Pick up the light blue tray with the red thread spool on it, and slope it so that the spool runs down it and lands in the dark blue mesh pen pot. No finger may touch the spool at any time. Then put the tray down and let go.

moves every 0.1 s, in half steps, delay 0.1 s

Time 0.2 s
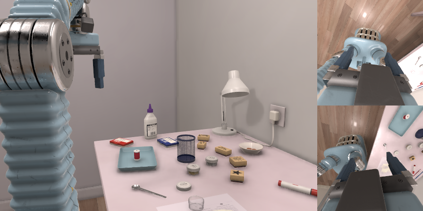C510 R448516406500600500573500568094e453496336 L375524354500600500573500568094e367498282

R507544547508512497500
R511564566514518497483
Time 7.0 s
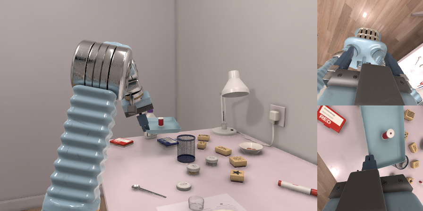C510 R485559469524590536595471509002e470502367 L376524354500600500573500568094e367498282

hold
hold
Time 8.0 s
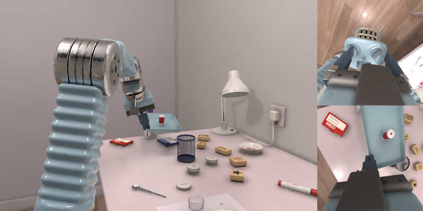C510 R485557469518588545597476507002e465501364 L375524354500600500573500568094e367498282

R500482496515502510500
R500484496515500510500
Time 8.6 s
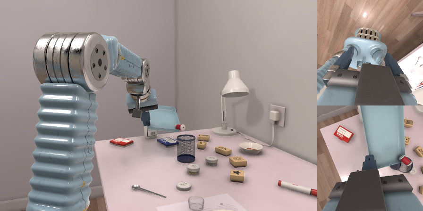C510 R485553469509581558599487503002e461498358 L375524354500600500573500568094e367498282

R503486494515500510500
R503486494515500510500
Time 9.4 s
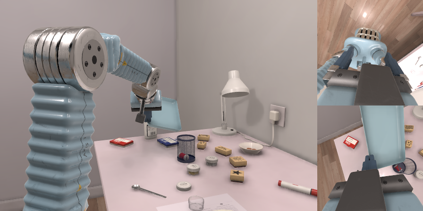C510 R486549468499570572600499502002e461497351 L375524354500600500573500568094e367498282

R500496498
hold
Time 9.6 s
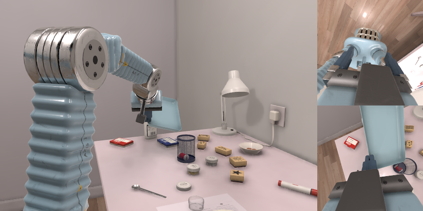C510 R486549468499569572600499502002e461497350 L376524354500600500573500568094e367498282

hold
R495494491496500498500
R488494485492500495500e476498498
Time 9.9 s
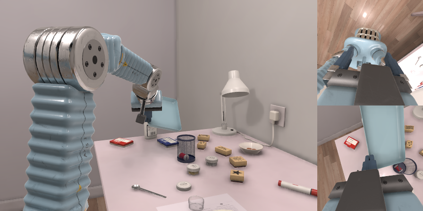C510 R486549468499569572600499502002e461497350 L375524354500600500573500568094e367498282

R477496473489500491500
R467500464483500486500
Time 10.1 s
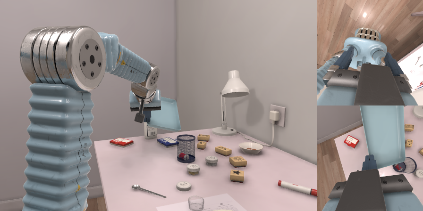C510 R485549467500571570600498502002e459497350 L376524354500600500573500568094e367498282

R460512458478500484500
R458528455476500483500
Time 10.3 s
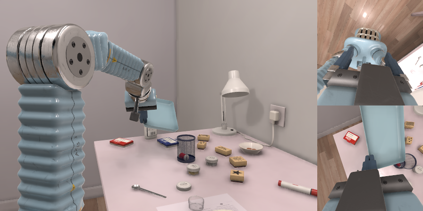C510 R481549463503575566600493503002e454497349 L375524354500600500573500568094e367498282

R457548453478500484500
R457562453478500484500
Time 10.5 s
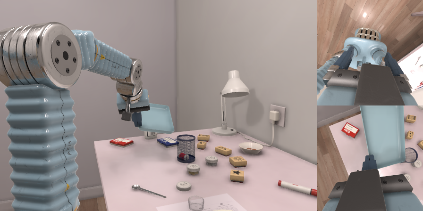C510 R477552459508580559599488503002e450497347 L375524354500600500573500568094e367498282

R457572453476500483500e445506502
R456576455476500483500
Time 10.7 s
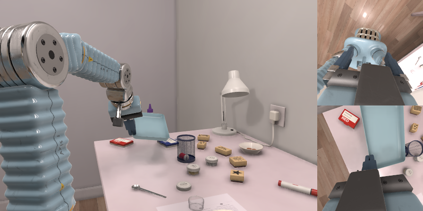C510 R472559454513584553598482504002e445497346 L375524354500600500573500568094e367498282

R460576458478500484500
R467566464481500486500
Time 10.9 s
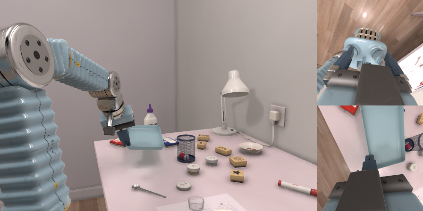C510 R468567449519587545597476506002e439498347 L375524354500600500573500568094e367498282

R478546478489500493500
R487528487494500497500
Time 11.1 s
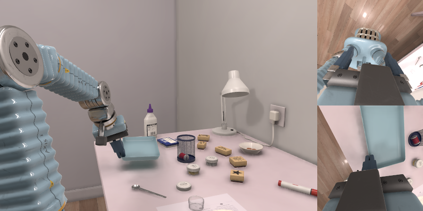C510 R464575446524589539595471508002e434499348 L375524354500600500573500568094e367498282

R495518493
R498512498
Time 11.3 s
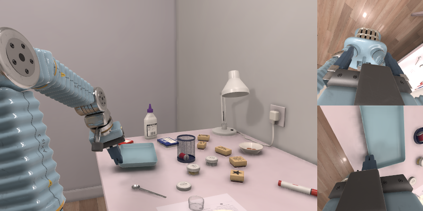C510 R463579444525590536595470509002e433499349 L375524354500600500573500568094e367498282

R500508498
hold
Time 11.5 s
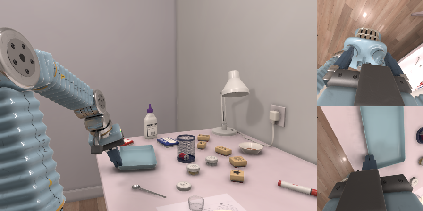C510 R463581444525590536595470509002e433499350 L375524354500600500573500568094e367498282

R500498498
hold
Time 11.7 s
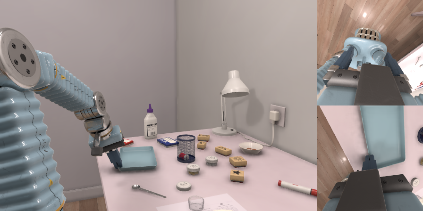C510 R463581444525590536595470509002e433499350 L375524354500600500573500568094e367498282

hold
R500496500500500500513
hold
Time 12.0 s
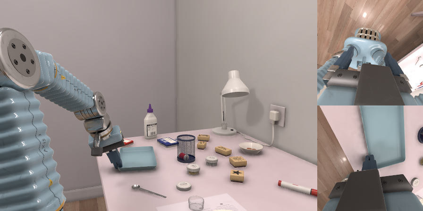C510 R463581444525590536595470509002e433499350 L375524354500600500573500568094e367498282

hold
hold
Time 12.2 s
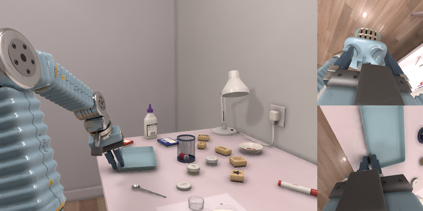C510 R463581444525590536595470509015e433499350 L375524354500600500573500568094e367498282

R500492498
R496484498
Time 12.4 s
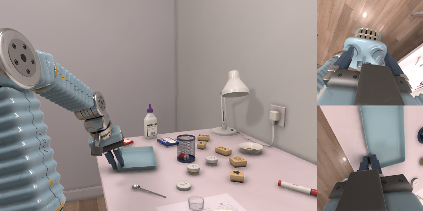C510 R463581444525590536595470509015e433499350 L375524354500600500573500568094e367498282

R490466497500500500515
R484446496e486502480
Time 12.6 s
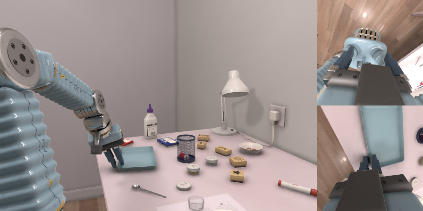C510 R462580444525590536595470509015e433499350 L375524354500600500573500568094e367498282

R478428496500500500533e484502476
R474414495e486502476
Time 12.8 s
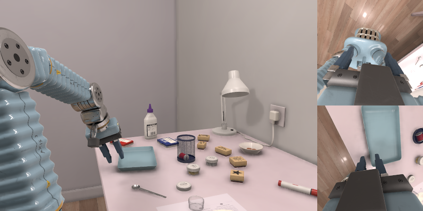C510 R460573444525590536595470509036e432499348 L375524354500600500573500568094e367498282

R476416496500500500516e490500481
R480428498
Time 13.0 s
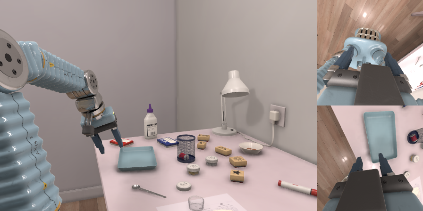C510 R457564444525590536595470509057e430499345 L375524354500600500573500568094e367498282

R486450499
R494476497
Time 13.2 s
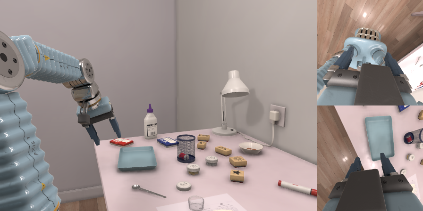C510 R455558444525590536595470509060e430499343 L375524354500600500573500568094e367498282

hold
hold
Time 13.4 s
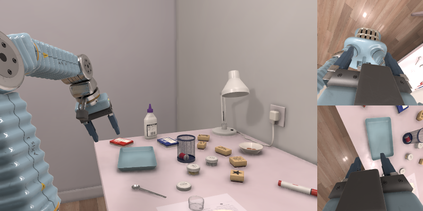C510 R455556443525590536595470509060e430499343 L375524354500600500573500568094e367498282

hold
hold
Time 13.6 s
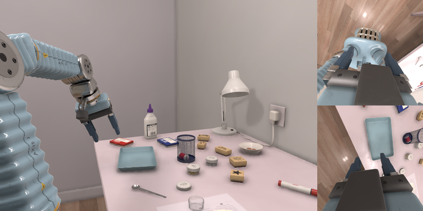C510 R455556443525590536595470509060e430499343 L375524354500600500573500568094e367498282

R500496498
hold
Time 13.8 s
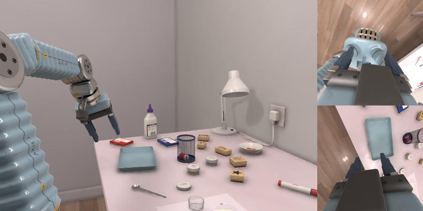C510 R455557443525590536595470509060e430499343 L375524354500600500573500568094e367498282

hold
hold
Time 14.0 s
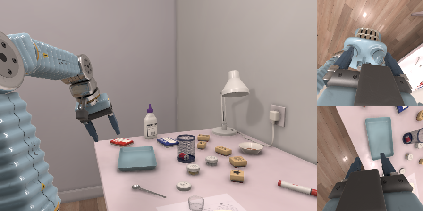C510 R455556443525590536595470509060e430499343 L375524354500600500573500568094e367498282

done
